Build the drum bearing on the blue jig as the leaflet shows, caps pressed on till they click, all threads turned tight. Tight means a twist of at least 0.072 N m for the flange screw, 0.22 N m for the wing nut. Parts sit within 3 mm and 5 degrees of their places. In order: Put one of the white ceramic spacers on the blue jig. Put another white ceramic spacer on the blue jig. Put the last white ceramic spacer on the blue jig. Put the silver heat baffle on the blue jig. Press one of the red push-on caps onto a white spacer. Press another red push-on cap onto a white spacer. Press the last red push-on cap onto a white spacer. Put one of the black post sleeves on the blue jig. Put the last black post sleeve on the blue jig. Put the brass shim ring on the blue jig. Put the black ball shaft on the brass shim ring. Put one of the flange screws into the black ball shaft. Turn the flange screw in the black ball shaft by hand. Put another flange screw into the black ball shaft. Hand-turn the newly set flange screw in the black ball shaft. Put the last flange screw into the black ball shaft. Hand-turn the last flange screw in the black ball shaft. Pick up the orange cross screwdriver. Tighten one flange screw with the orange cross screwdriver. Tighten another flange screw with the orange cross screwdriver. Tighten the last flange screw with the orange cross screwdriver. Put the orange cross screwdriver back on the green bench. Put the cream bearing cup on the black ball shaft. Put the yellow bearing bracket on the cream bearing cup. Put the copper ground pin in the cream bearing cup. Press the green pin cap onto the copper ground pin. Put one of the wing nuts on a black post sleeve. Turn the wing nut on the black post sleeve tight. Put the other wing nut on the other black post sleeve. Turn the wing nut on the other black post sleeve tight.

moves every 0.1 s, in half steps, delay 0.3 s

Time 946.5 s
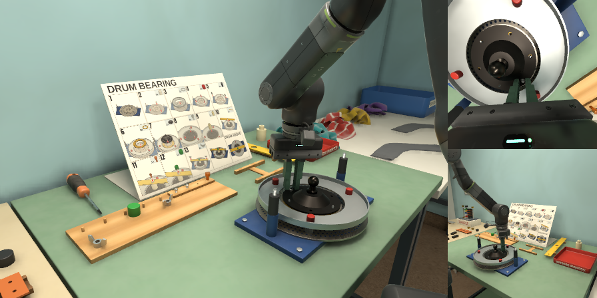C521 R545590416500600500402500479012e559460359

R497500493500386500500
R497500493500386500500
R499498494500384500500
R502498492500392500488
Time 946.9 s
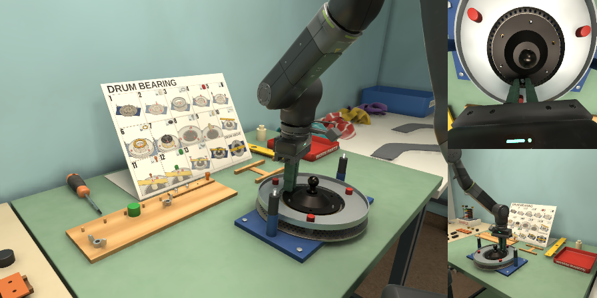C521 R544590416500600500454500411012e558460359

R501498494500434500500
R503500496500476500500
R502500498
hold
